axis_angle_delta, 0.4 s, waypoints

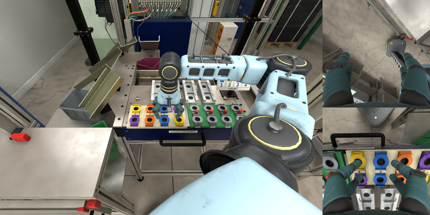R 364 -317 61, 0 0 -100, 67 74 0, 64, tips 19 -40 131, 19 40 131, -19 40 131, -19 -40 131. L 328 465 448, 0 0 -100, 0 -100 0, 112, tips 19 66 131, 19 -66 131, -19 -66 131, -19 66 131. Base. Head -42 48. Camera 111 -52 505, 50 -45 -75, -67 -74 0

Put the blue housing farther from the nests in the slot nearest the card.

right position: 0.4 1.4 -1.3; rotation: 0.83 -0.53 0.16 0.5; gripper: 6.4; thumb: 0.0 0.0 0.0; index: 0.0 0.0 0.0; middle: 0.0 0.0 0.0; ring: 0.0 0.0 0.0
left position: -0.1 -0.1 0.0; rotation: -0.60 -0.80 0.09 0.1
base: 0.0 0.0 0.0
head: 0.9 -0.4
